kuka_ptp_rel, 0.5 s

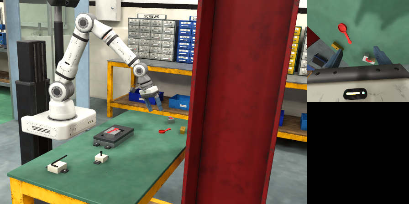R joints -13 17 116 -1 23 -49, 584 121 101, 39 9 -92, -83 47 -31, 82. Torso joints 389. Base. Camera 1186 -1329 573, -38 89 -27, 91 40 5

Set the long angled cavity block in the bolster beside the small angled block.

PTP_REL {A1 -8.41, A2 16.69, A3 -29.03, A4 -0.42, A5 31.65, A6 22.88}
